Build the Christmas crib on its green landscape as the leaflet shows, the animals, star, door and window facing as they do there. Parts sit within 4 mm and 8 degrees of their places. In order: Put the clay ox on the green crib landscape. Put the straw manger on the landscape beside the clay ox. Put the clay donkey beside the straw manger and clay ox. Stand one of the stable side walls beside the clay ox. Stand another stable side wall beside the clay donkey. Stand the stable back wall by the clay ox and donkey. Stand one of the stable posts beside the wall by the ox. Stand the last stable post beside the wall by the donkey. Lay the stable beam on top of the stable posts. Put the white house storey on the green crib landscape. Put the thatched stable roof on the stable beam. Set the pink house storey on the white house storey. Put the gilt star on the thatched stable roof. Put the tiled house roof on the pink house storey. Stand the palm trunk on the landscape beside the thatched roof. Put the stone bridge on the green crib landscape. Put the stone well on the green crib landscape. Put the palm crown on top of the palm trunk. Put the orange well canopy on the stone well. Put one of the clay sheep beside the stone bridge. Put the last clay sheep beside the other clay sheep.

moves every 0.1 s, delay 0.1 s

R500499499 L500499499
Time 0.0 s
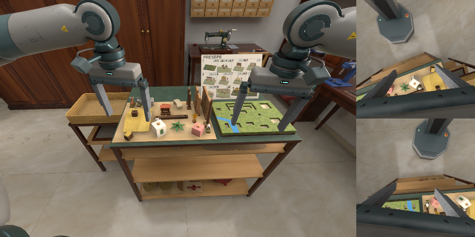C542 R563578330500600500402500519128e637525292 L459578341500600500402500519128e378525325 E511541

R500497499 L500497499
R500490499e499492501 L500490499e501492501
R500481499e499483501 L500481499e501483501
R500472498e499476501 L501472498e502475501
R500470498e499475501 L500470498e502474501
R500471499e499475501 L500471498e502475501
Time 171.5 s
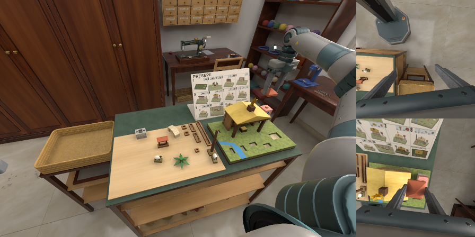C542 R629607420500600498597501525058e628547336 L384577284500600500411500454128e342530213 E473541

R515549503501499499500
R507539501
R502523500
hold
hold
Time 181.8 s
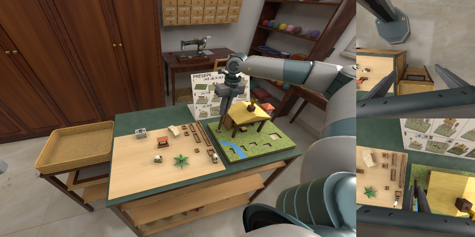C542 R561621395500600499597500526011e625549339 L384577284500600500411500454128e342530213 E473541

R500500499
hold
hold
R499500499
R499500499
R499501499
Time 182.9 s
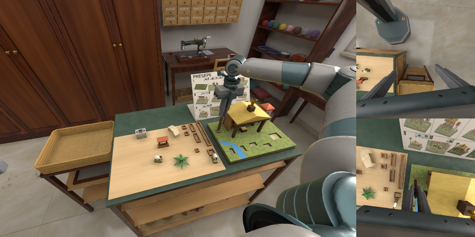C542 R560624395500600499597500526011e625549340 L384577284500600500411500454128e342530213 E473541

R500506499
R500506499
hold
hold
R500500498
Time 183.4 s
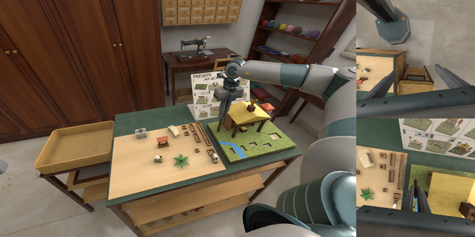C542 R560626395500600499597500526011e625550340 L384577284500600500411500454128e342530214 E473541

hold
hold
R500500499499500500510
hold
hold
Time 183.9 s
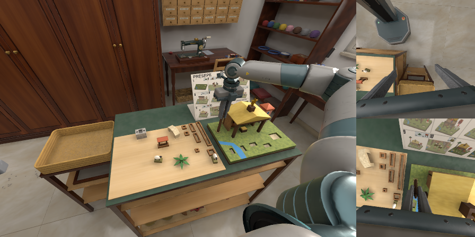C542 R560626395500600499597500526021e625550340 L384577284500600500411500454128e342530214 E473541

hold
hold
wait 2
R500489499
R500478499e499490500
R500469499e500488499
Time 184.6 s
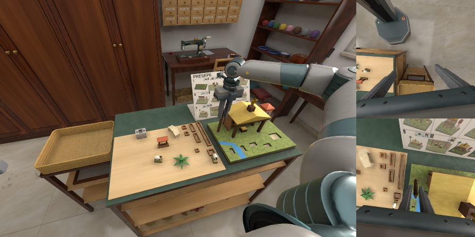C542 R560623395500600499597500526021e625549340 L384577284500600500411500454128e342530213 E473541

R500466498
R499465498500500500500
R498465499
R495465500500499500500
R491466499500499500527
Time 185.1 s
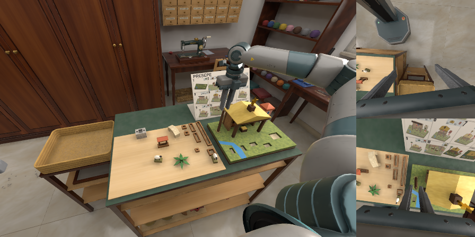C542 R560608395500600499597500526021e624544340 L384576284500600500411500454128e342530214 E473541

R487467499500498500500
R484469499500497500500
R479471499500497500500
R475472499500496500500
R468473499500495500500
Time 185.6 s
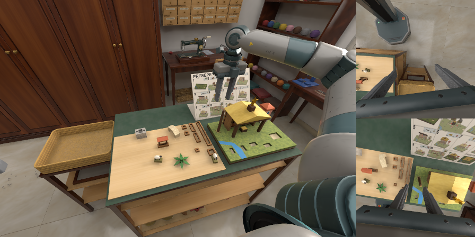C542 R552595395500600499595500530048e619539344 L384576284500600500411500454128e342530214 E473541

R461473500500494500500
R451476500500493499500e461480523
R442481500500491500500e454480525
R436491500500490500500
R435503500500490500500
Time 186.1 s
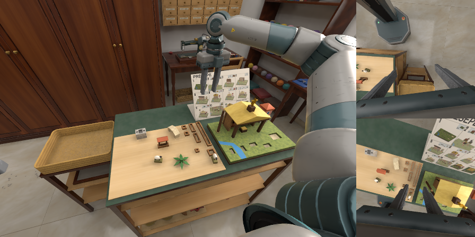C542 R531587396500600499591500541048e603532353 L384577284500600500411500454128e342530214 E473541

R440517500501491500500
R446528500501492501500
R457535500501493501500
R465538500500494501500
R474537500500496501500
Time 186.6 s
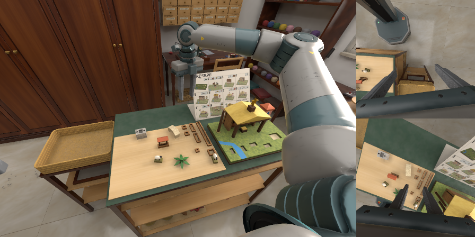C542 R508598396501600499586500551048e585535361 L384577284500600500411500454128e342530213 E473541

R479536499500497500500e480513508
R484534499501497500500
R486533499
R488532499501498501500
R490532500500498501500
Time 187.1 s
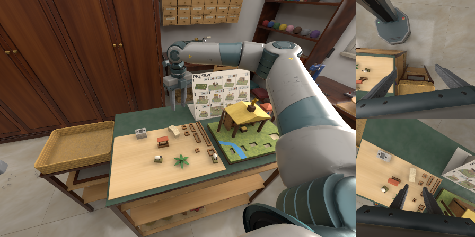C542 R500614396501600499584499555048e579541364 L384577284500600500411500454128e342530213 E473541

R491532499
R492532500
R493532500501499500500
R495533499
R496533499
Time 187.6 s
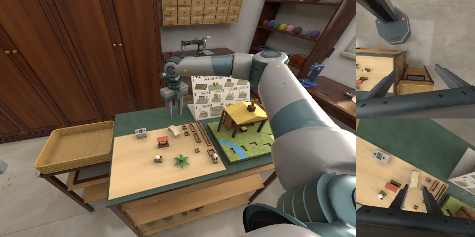C542 R497628396501600499583500556048e575548365 L384577284500600500411500454128e342530213 E473541

R497533499500499501500
R497531500
R498529499
R499526499e494511501
R500522499
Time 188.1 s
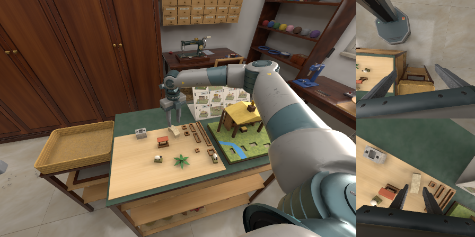C542 R495642396500600499582500557048e573555366 L384577284500600500411500454128e342530213 E473541

R501514499
hold
R500501499
hold
hold
R500509500
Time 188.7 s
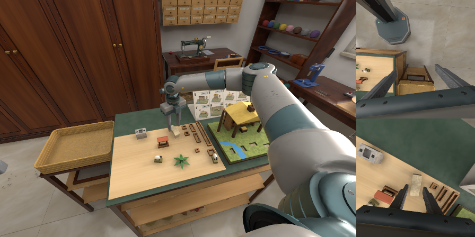C542 R495646396500600499582500557048e572557366 L384577284500600500411500454128e342530213 E473541

R500518500
R501523499
R501521499
R501514500501500500500
hold
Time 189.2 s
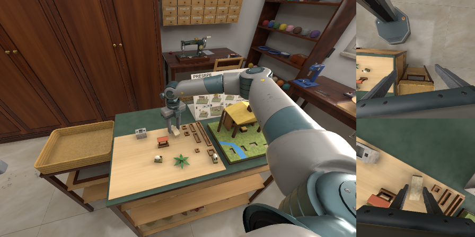C542 R495654396500600499582500557048e571561366 L384577284500600500411500454128e342530213 E473541

R501501499
hold
hold
R501499499500500500474
hold
